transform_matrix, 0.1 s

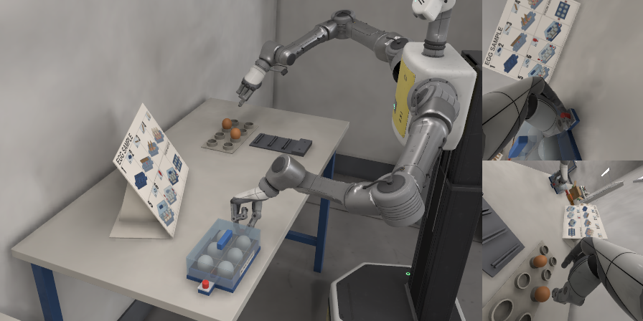R 678 -312 153, 43 -10 -90, 29 96 3, 30, tips 13 19 134, 16 83 135, 7 47 80, -11 43 71. L 615 397 33, 11 37 -92, -95 32 1, 3, tips 16 -37 134, 17 -63 135, 7 -49 67, -11 -47 60. Base. Camera 507 1606 936, 8 -87 -48, -100 -10 1
right matrix: -0.852 0.293 0.434 0.678 0.277 0.955 -0.101 -0.312 -0.445 0.034 -0.895 0.153; gripper: 0.030; thumb: 0.013 0.019 0.134; index: 0.016 0.083 0.135; middle: 0.007 0.047 0.080; ring: -0.011 0.043 0.071
left matrix: -0.295 -0.949 0.114 0.615 -0.875 0.316 0.367 0.397 -0.384 0.008 -0.923 0.033; gripper: 0.003; thumb: 0.016 -0.037 0.134; index: 0.017 -0.063 0.135; middle: 0.007 -0.049 0.067; ring: -0.011 -0.047 0.060
base: 0.000 0.000 0.000

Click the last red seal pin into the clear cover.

right matrix: -0.852 0.293 0.434 0.678 0.277 0.955 -0.102 -0.312 -0.445 0.034 -0.895 0.153; thumb: 0.014 0.019 0.134; index: 0.016 0.082 0.135
left matrix: -0.294 -0.949 0.114 0.615 -0.874 0.316 0.369 0.397 -0.386 0.009 -0.922 0.033; gripper: 0.000; thumb: 0.017 -0.045 0.132; index: 0.019 -0.055 0.133
